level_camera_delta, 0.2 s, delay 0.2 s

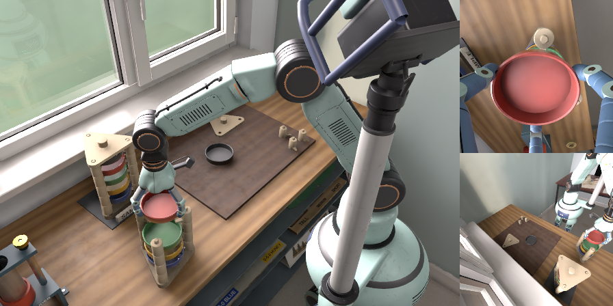R -167 799 694, 0 100 2, -2 2 -100, 102, tips 0 -60 147, 50 29 146, -51 29 146. Base. Camera 1041, 1 66 75, 100 -2 0

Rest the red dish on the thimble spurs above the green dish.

R493506486499500501485t500509500i485492499m515492500 B500500500
